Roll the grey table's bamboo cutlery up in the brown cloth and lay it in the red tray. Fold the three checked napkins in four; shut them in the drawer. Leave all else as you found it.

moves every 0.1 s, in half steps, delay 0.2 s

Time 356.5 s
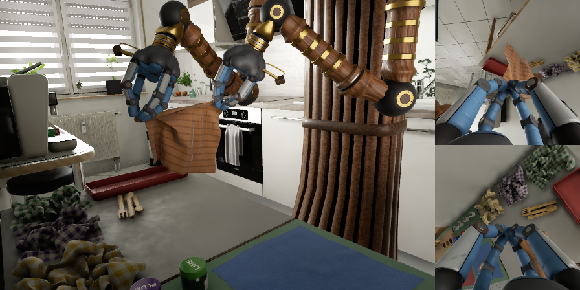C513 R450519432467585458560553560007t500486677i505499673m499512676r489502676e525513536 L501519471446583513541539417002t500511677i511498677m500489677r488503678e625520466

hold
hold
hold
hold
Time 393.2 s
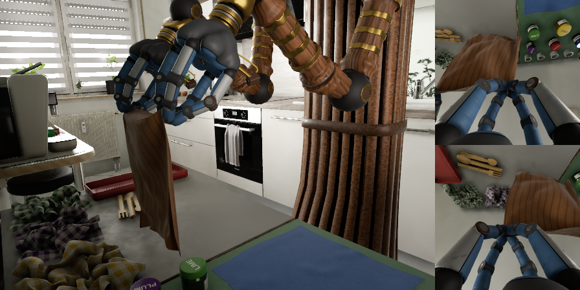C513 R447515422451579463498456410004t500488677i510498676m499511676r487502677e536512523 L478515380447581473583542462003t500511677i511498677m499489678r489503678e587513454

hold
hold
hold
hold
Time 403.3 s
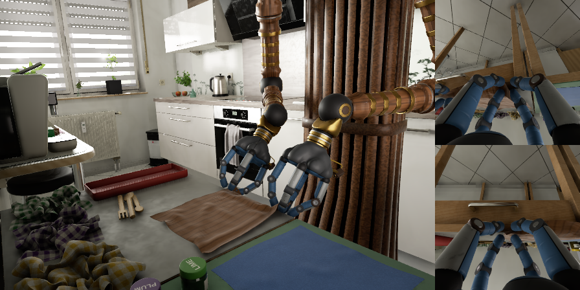C513 R506584470443571458502450413029t500476679i524500679m500524679r476500679e562513602 L538584428450585483580538453026t500523679i522500679m500477679r482500675e673510471

Rt500499500i502500500m500502500r499500500 Lt500501500r476500509
Rt500498500i503500500m500503500r497500500 Lt500503500i502500500m500497500r472500509
R502502502t500498500 Lr471500509
Rr498500500 Lr470500510
Rt500499500i501500500m500501500 L497504503i502500500r500501500
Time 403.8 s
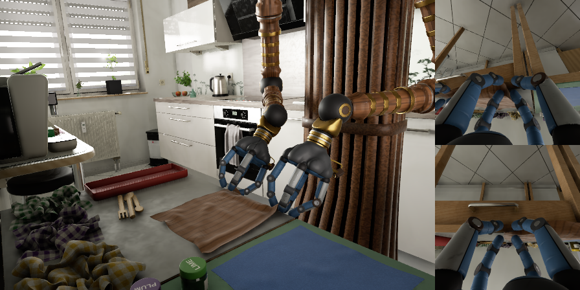C513 R506584470443571458502450413033t500473679i526500679m500526679r474500679e562513602 L538584428450585483580538453031t500526679i526500679m500475679r480500675e673510471

R500502502t500497500i503500500m500503500r498500500 Lt500503500i504500500m499495501r513500496
L500504502i503500500m499494501r515500495
Rr498500500 L500504502m500493502r509500497
R502502502t500499500r498500500 Li501500500r506501498
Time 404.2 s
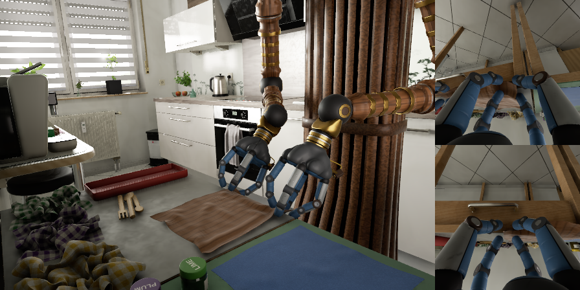C513 R506584470443571458502450413039t500470679i529500679m500529679r471500679e562513602 L537584428449585483579538452036t500529679i529500679m500473678r463500682e672510471

R502504502t500498500i503500500m500503500r497500500 L501504504t500502500i503500500m500493502r504501498
Ri502500500m500502500 L501504504500500498500m500493502r503501498
Lm500493501r503501498
Rt500499500i501500500m500501500r499500500 L499504504r502502498
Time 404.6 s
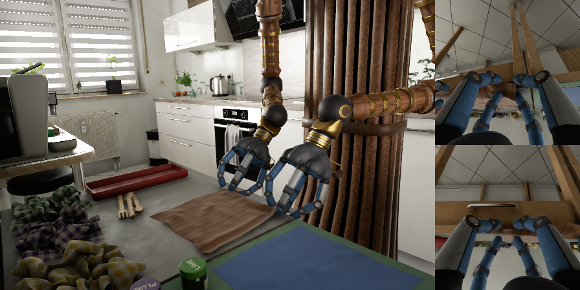C513 R506585470443571458502450413043t500469679i531500679m500531679r469500679e562513602 L537584428449585483579538452042t500531679i531500679m500469679r467499680e672510471

Rt500497500i503500500m500503500r497500500 Lt500503500i503500500r499502499
L501504504m500501500r499502499
L501504504m500502499r499502499
Rt500499500 Lr499502500
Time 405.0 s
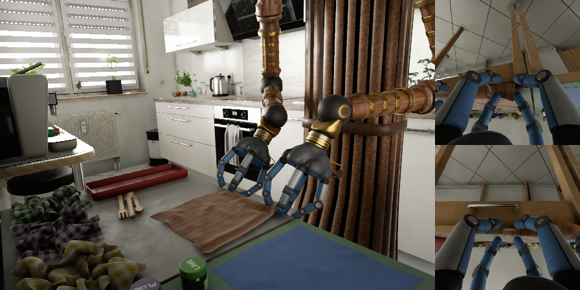C513 R506585470443571458502450413047t500467679i533500679m500533679r467500679e562513602 L537584428450585483580538452050t500533679i533500679m500463680r467499678e672510471

R500504502t500498500i503500500m500503500r497500500 Lt500503500i503500500m501499499r496502500
Rt500498500 L502504502
Rm500502500r498500500 Lr496502501
Lr497502501
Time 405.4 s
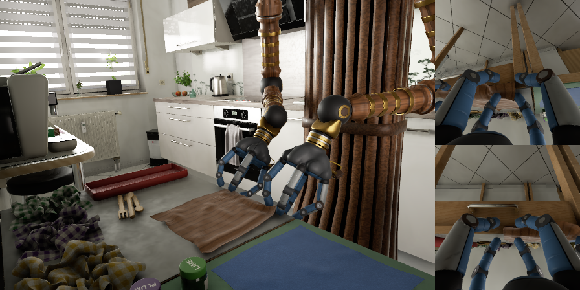C513 R506585470443571458502450413053t500464679i536500679m500536679r464500679e562513602 L537585428450585483580538452053t500536679i536500679m499463679r464500677e672510471

R501502504
hold
hold
Lr498501502
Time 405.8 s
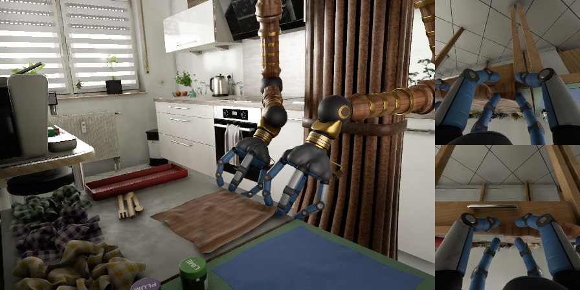C513 R506585470443571458502450413055t500463679i538500679m500538679r462500679e562513602 L537585428450585483580538452056t500538679i538500679m500462678r462501678e672510471

hold
Lm501500501
R500502500
Lr498500501
Lr499500501
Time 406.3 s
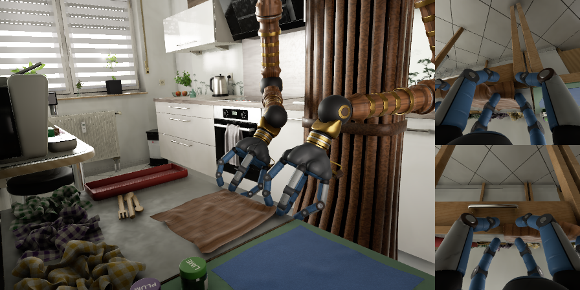C513 R506585470443571458502450413055t500463679i538500679m500538679r462500679e562513602 L537585428450585483580538452056t500538679i538500679m500462679r462501679e672510471

hold
Lm499500500
R503502505 L501504504
R512504511 L508506510r500500501
R521504519 L519506518r501500500
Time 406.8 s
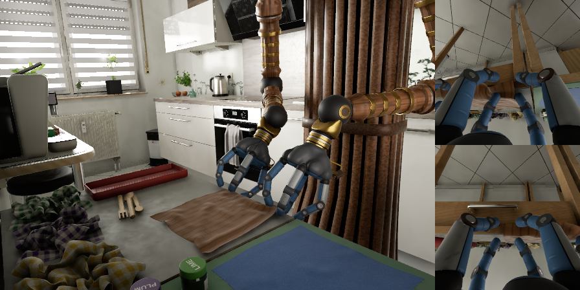C513 R506585470443571458502450413055t500463679i538500679m500538679r462500679e562513602 L537585428450585483579538452056t500538679i538500679m500462679r461500679e672510471

R531502525 L529508527
R535500528 L535508530500500500500m501500500r504502498
R524498521500500498500 L535508528498494502500r506503498
R513490515503500495500 L531504525497488505500
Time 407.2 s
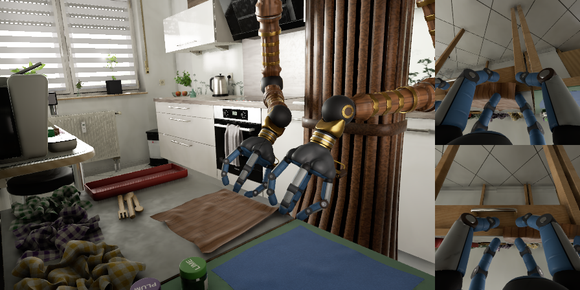C513 R512585474443571458502450413055t500463679i538500679m500538679r462500679e563512605 L542585431449585483579538452056t500538679i538500679m499462679r458498681e676508472

R504472511506500491500 L525496518496482509500r501500500
R498456508508500490500 L521494515494476511500
R496446507508500490500 L519492514494476511500
R494444509506500489500 L516492514494478511500
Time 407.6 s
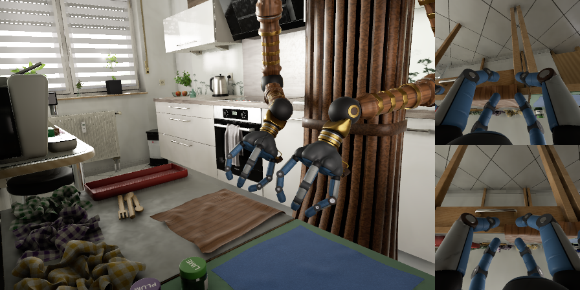C513 R514581477447575461499453412055t500463679i538500679m500538679r462500679e564510608 L548585435448581475582541460056t500538679i538500679m500462679r463500679e683504479

R492452509506500489500 L510492508494478511500
R491462506508500490500 L509494508494482509500
R483470503508502490500 L505494505496492507500
R476476499506504489500 L503496503497498503500
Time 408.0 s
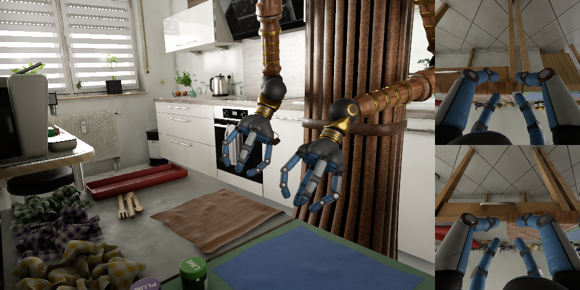C513 R513569478454581465496459409055t500463679i538500679m500538679r462500679e563510608 L551583437447576462585546473056t500538679i538500679m500462679r463500679e684500494

R469478493506504489500 L501496504
R459478489508502490500 L501496504
R452478486508502490500 L503496505498500502500
R448480483506504489500 L503496505
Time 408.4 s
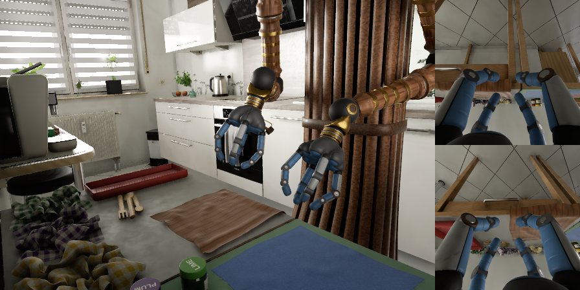C513 R507563477460587471491464407055t500463679i538500679m500538679r462500679e563513601 L551581437446574460584547474056t500538679i538500679m500462679r463500679e684498499

R443482480506504489500 L501496504500500502500
R439484477507502487500 L502496502500500502500
R436484474507502487500 L502496502498500502500
R434486474508504490500 L502498502498500502500
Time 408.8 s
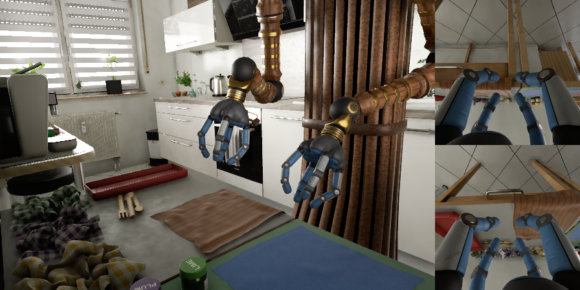C513 R493558472469592477485471405055t500463679i538500679m500538679r462500679e558519582 L552580437445573459584548474056t500538679i538500679m500462679r463500679e685497500

R434488476508504490500 L503498505
R436490476506504489500 L503498505500500502500
R438492475506504489500
R442494475506502491500 L502500502498500502500
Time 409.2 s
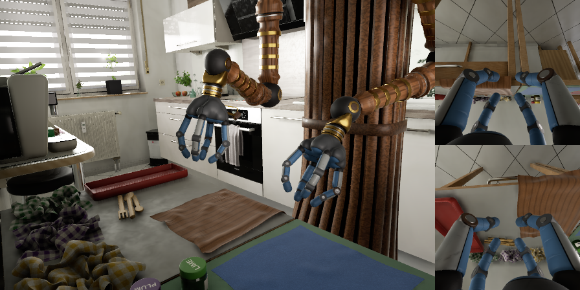C513 R480556467476596482481478404055t500463679i538500679m500538679r462500679e553520567 L552579437444572459583549473056t500538679i538500679m500462679r463500679e686497501

R445496478506504491500
R449500481506506491500
R449500481504506493500
R449500481503506495500
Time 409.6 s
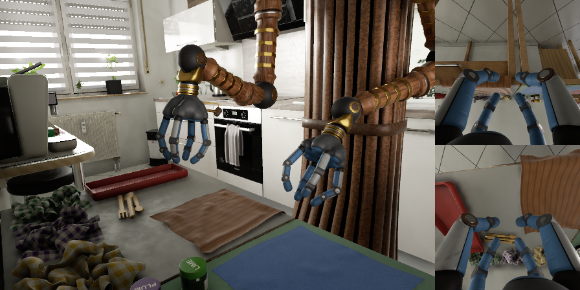C513 R468555461484598488477484404055t500463679i538500679m500538679r462500679e545519549 L552579437444571458583549473056t500538679i538500679m500462679r463500679e686496501

R449500481503506495500
R449500479503506495500e461474424
R449500479505508495500
R452500477503508495500
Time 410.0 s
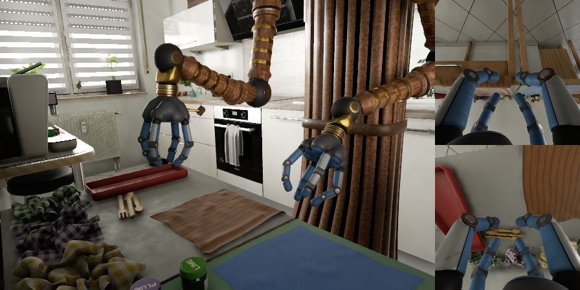C513 R456555456489599492472489405055t500463679i538500679m500538679r462500679e537516536 L552579437444571458583549473056t500538679i538500679m500462679r463500679e686496502

R447500481503508495500
R447500481503506495500
R449500479503506495500
R451500479503506495500
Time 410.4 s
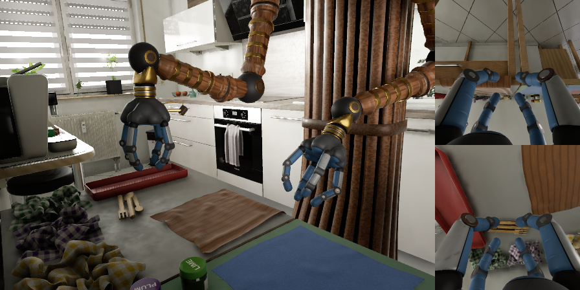C513 R444555451494600496466494406055t500463679i538500679m500538679r462500679e528510523 L552579437444571458583549473056t500538679i538500679m500462679r463500679e686496502

R457498481503506497500
R463498484503506497500
R473500490
R482500496500502500500
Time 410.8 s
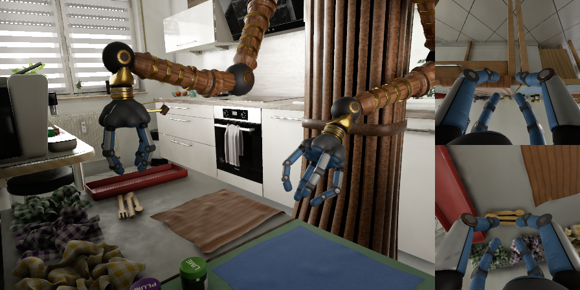C513 R434555446499600499462498408055t500463679i538500679m500538679r462500679e518502513 L552579437444571458583549473056t500538679i538500679m500462679r463500679e686496502

R494500501
R500500502500500500500
hold
hold
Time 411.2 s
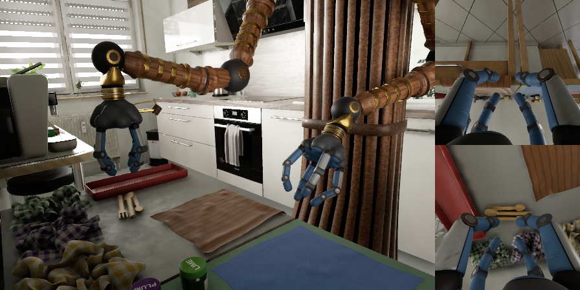C513 R431555444500600500460500408055t500463679i538500679m500538679r462500679e514499509 L552579437444571458583549473056t500538679i538500679m500462679r463500679e686496502

R502504502t500496500i504500500m500504500r496500500
R501508504t500490500i509500500m500509500r491500500
R501512506t500486500i514500500m500514500r486500500
R501516506t500483500i517500500m500517500r483500500
R502520509t500483500i518500500m500518500r482500500
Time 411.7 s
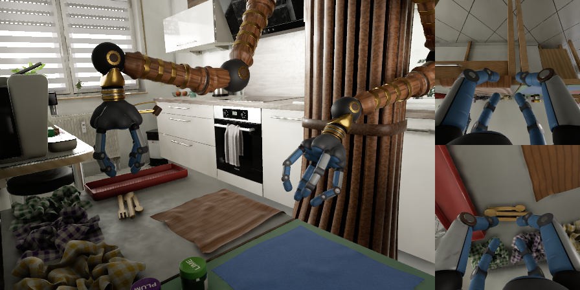C513 R431556444500600500460500408063t500458679i541500679m500541679r459500679e514499510 L552579437444571458583549473056t500538679i538500679m500462679r463500679e686496502

R502520509
R500522508
R500522508
R503522507
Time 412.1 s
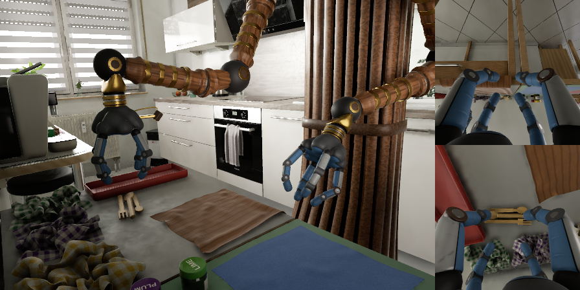C513 R431560445500600500460500408104t500438679i561500679m500561679r439500679e515500511 L552579437444571458583549473056t500538679i538500679m500462679r463500679e686496502

R503522507
R501522506
R501522506
R501522504
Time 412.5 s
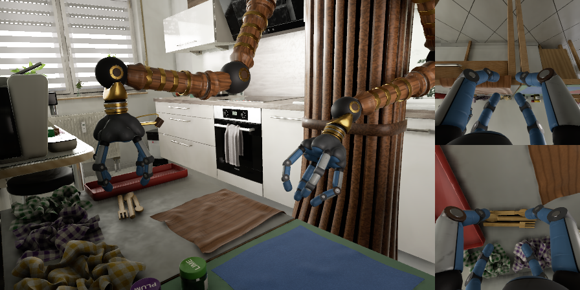C513 R431565446500600500460500408107t500436679i563500679m500563679r437500679e515500512 L552579437444571458583549473056t500538679i538500679m500462679r463500679e686496502

R501522504
R501520504
R503522505
R501522504
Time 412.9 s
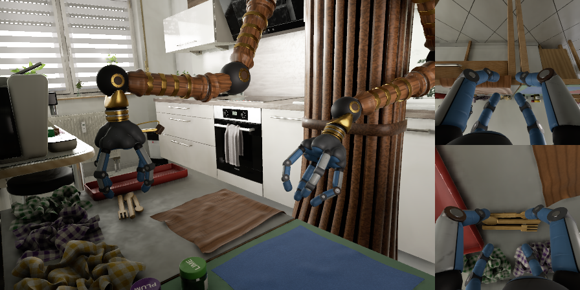C513 R431569446500600500460500408107t500436679i563500679m500563679r437500679e515501512 L552579437444571458583549473056t500538679i538500679m500462679r463500679e686496502

R501522504
R503520505
R501516504
R502512502
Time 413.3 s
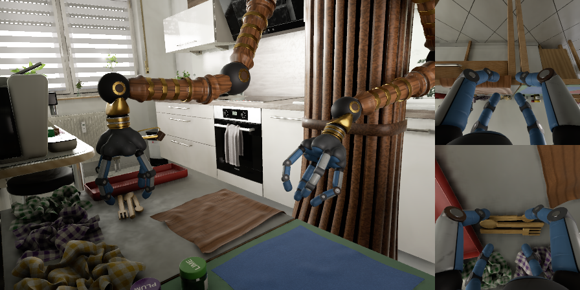C513 R431574447500600500460500408107t500436679i563500679m500563679r437500679e515501513 L552579437444571458583549473056t500538679i538500679m500462679r463500679e686496502

R502508502
hold
R501502504
hold
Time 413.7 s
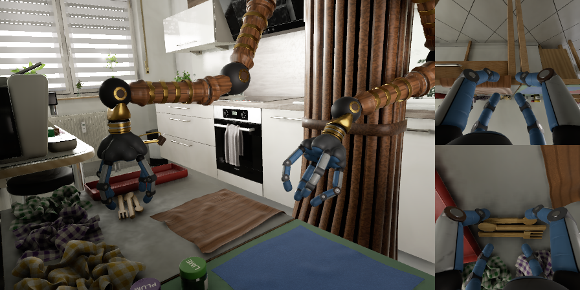C513 R431577447500600500460500408107t500436679i563500679m500563679r437500679e515501513 L552579437444571458583549473056t500538679i538500679m500462679r463500679e686496502

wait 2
R502502502
R502504502
R502506502
R499506504
R499508504
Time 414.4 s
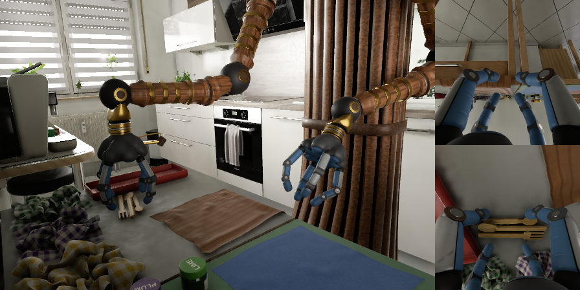C513 R431578447500600500460500408107t500436679i563500679m500563679r437500679e515501513 L552579437444571458583549473056t500538679i538500679m500462679r463500679e686496502

R502510502
R502508502
R502506502
R501506504
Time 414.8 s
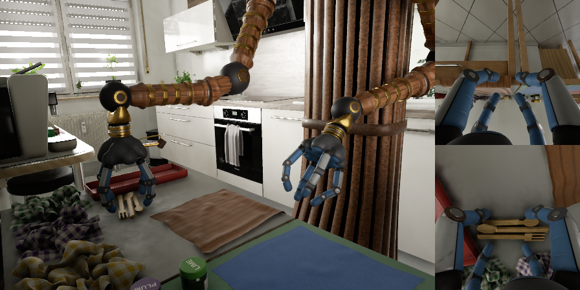C513 R431580447500600500460500408107t500436679i563500679m500563679r437500679e515501513 L552579437444571458583549473056t500538679i538500679m500462679r463500679e686496502

hold
R502502502
hold
hold
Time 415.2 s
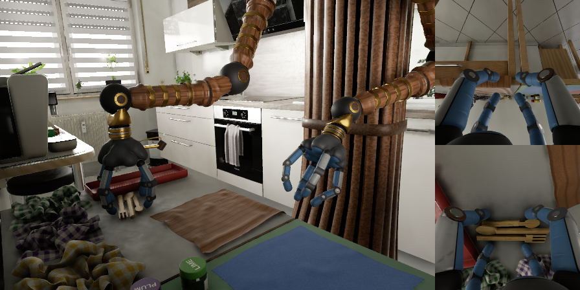C513 R431581447500600500460500408107t500436679i563500679m500563679r437500679e514501513 L552579437444571458583549473056t500538679i538500679m500462679r463500679e686496502

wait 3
R501500504
hold
hold
Rt500502500i498500500m500498500r502500500
Rt500503499i495500499m500495499r505500499
Rt500502500i498500500m500498500r502500500
Rt500502500i498500500m500498500r502500500
Rt500505500i494500500m500494500r506500499
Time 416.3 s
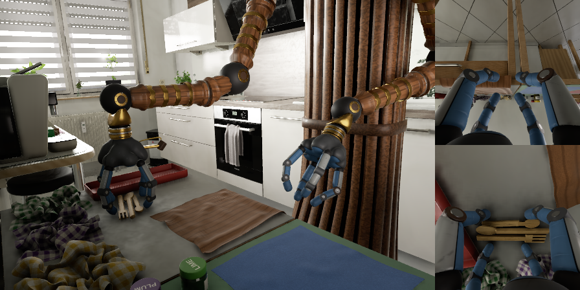C513 R431581447500600500460500408104t500438679i562500679m500561678r438500679e514501513 L552579437444571458583549473056t500538679i538500679m500462679r463500679e686496502

Rt500501500i499500500m500499500r502500500
Rt500504499i494500499m500494499r506500499
Rt500501500i499500500m500499500r500500501
Rt500502500i497500500m500497500r503500500
Ri500500501m500500501r501500501
Ri498500500m500498500r503500499
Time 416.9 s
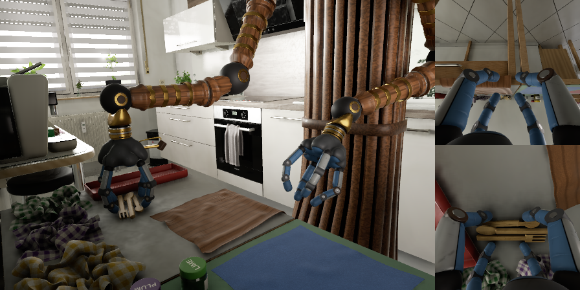C513 R431581447500600500460500408093t500443678i556500678m500556678r444500679e514501513 L552579437444571458583549473056t500538679i538500679m500462679r463500679e686496502

Rt500504500i493500499m500493499r507500499
Ri497500500m500497500r502500500
Rt500502500i497500500m500497500r503500500
Ri500500501m500500501r500500501
Ri499500500r501500500
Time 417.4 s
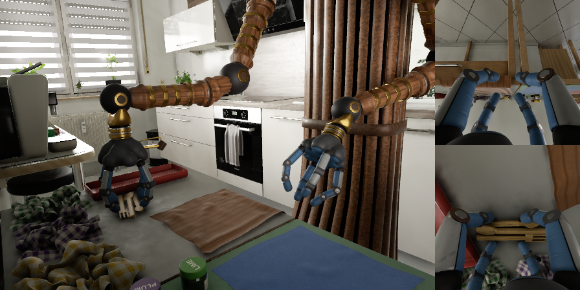C513 R431581447500600500460500408085t500447678i551500679m500551679r449500679e514501513 L552579437444571458583549473056t500538679i538500679m500462679r463500679e686496502

Rt500504500i495500499m500495499r505500499
Rt500507498i490500497m500490497r510500497
Rt500508498i489500497m500488497r512500497
Rt500499501i503500501m500503501r496500501
Rt500498502m500505502r494500502
Rt500498501i501501501m501502501r497500501
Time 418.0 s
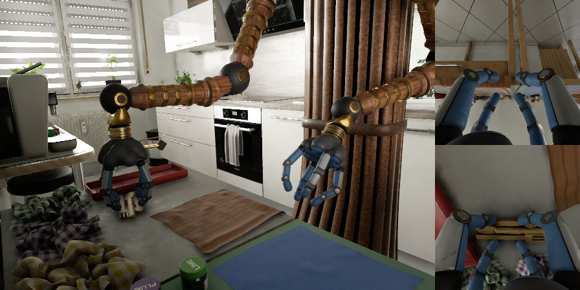C513 R431580447500600500460500408070t500454677i544499677m499543677r459500676e514501513 L552579437444571458583549473056t500538679i538500679m500462679r463500679e686496502

Rt500504499i493500499m500493499r506500499
Rt500505499i491500498m500491498r509500498
Rt500503499i494500499r507500499
Rt500503500i495501499m501494499r505500500
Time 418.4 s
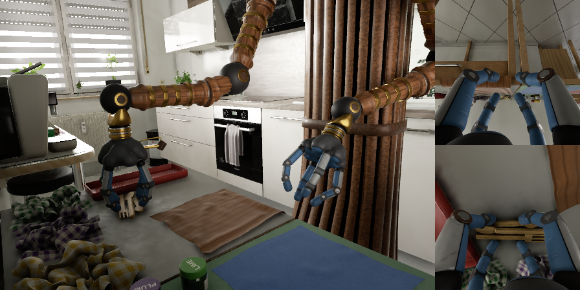C513 R431581447500600500460500408072t500453678i545499678m499545678r456500677e514501513 L552579437444571458583549473056t500538679i538500679m500462679r463500679e686496502

Ri494501499m501495499r504500500
Rt500503499m502494498r504500499
Ri495501499m501495499
Rt500503500r503500500
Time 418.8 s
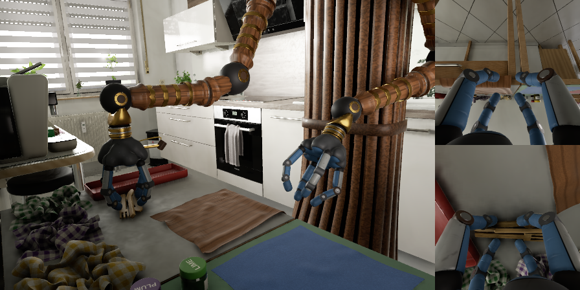C513 R431581447500600500460500408063t500457678i540500677m499539677r463500677e514501513 L552579437444571458583549473056t500538679i538500679m500462679r463500679e686496502

Rt500502500i495501499m501496499r503500499
Rt500503500i495501499m501495499r503500499
Ri494501498m501494498r504500498
R501500504t500502499i494501498m501493498r504500499
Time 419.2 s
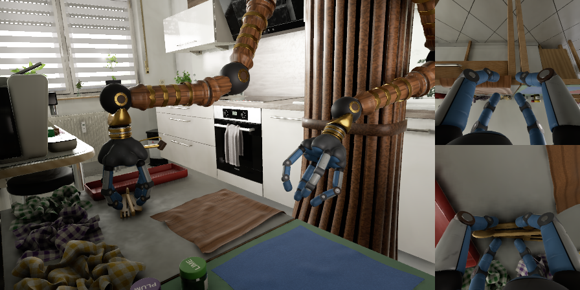C513 R431581447500600500460500408058t500460677i538499677m499537677r466500676e514501513 L552579437444571458583549473056t500538679i538500679m500462679r463500679e686496502

Ri494501498
R502500502t500504500i494501499m501495499
Rt500502500i497500500m501498500
Rm501498500r502500500
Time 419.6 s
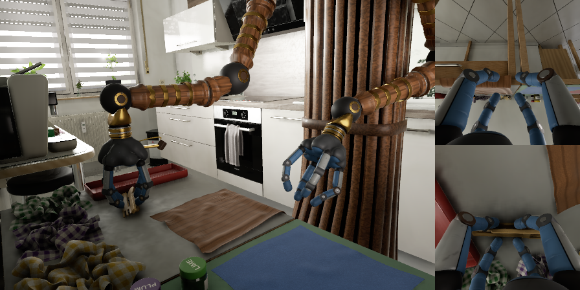C513 R431581447500600500460500408050t500462676i533500675m499531675r470500675e515501513 L552579437444571458583549473056t500538679i538500679m500462679r463500679e686496502

hold
Rt500501500
Ri498501499
Rm500498499
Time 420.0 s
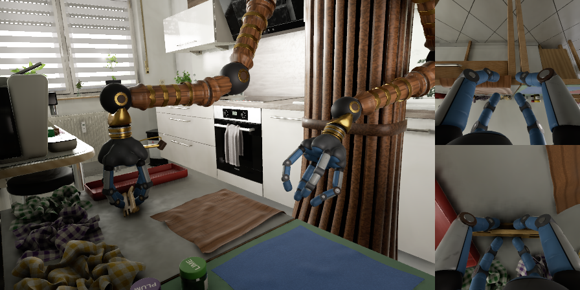C513 R431580447500600500460500408047t500464676i532499675m500530675r471501675e515501513 L552579437444571458583549473056t500538679i538500679m500462679r463500679e686496502

hold
hold
hold
hold
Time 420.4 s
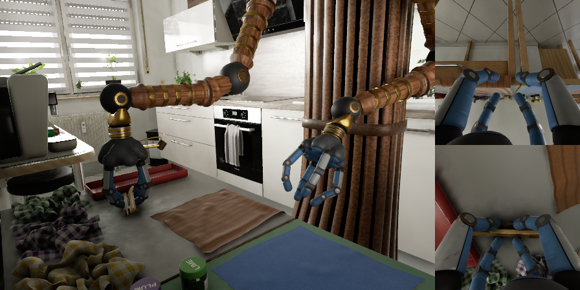C513 R431580447500600500460500408045t500465676i531500675m499530675r471501675e515501513 L552579437444571458583549473056t500538679i538500679m500462679r463500679e686496502

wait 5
Ri499500500m501499500
Rt500498501i503500502m501504502r496499502
Rt500494502i509500503m501511503r489499503
Rt500493502i511500503m500513503r486500503
Rm500509502r490500502
hold
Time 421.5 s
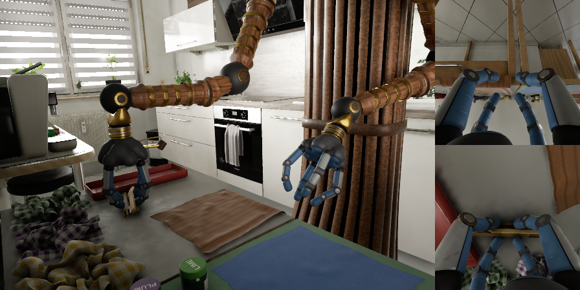C513 R431580447500600500460500408056t500461678i536500677m500536677r465500677e515501513 L552579437444571458583549473056t500538679i538500679m500462679r463500679e686496502

Rt500498501i503500501m500503501r497500501
hold
Rt500497500i503500500m500504500r496500500
Rr497500500
Rm500502500
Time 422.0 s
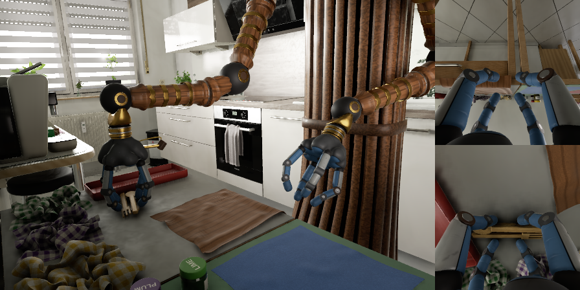C513 R431580447500600500460500408068t500456679i543500679m500544679r457500679e515501513 L552579437444571458583549473056t500538679i538500679m500462679r463500679e686496502

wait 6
R502502502
R502504502
R501504504
R501504504
